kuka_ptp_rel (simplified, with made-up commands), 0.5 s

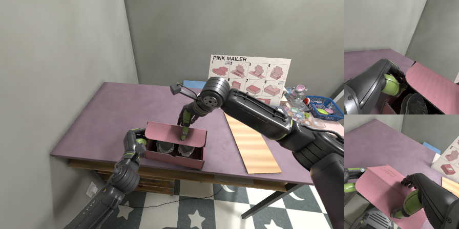R joints 65 27 -64 103 60 -85 71, 458 -8 978, -33 29 -90, 94 7 -32, 84, tips 15 -3 124, 21 96 125, 4 97 125, -13 97 121, -28 97 106. L joints -3 22 -32 120 -39 -52 118, 476 133 916, 73 -48 -48, -63 -75 -21, 5, tips 15 -34 124, 21 -56 126, 4 -52 125, -12 -47 121, -27 -50 109. Torso joints 454. Base. Head 3 46. Camera 93 13 1429, 70 3 -71, 5 -100 1

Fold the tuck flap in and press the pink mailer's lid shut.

R: PTP_REL {A1 0.00, A2 0.02, A3 0.00, A4 0.15, A5 -0.03, A6 -0.05, A7 0.10}
R: GRIP(84.0)
R: SET_middle({middle_x 0.2, middle_y -1.2, middle_z 0.7})
L: PTP_REL {A1 -1.56, A2 1.05, A3 0.84, A4 2.04, A5 0.44, A6 -0.11, A7 -0.32}
L: GRIP(38.7)
L: SET_thumb({thumb_x -0.3, thumb_y 13.4, thumb_z 0.1})
L: SET_index({index_x 0.0, index_y -14.9, index_z -0.6})
L: SET_middle({middle_x 0.0, middle_y -17.6, middle_z 0.9})
L: SET_ring({ring_x 0.0, ring_y -21.8, ring_z 0.9})
L: SET_little({little_x -0.5, little_y -21.1, little_z -0.3})
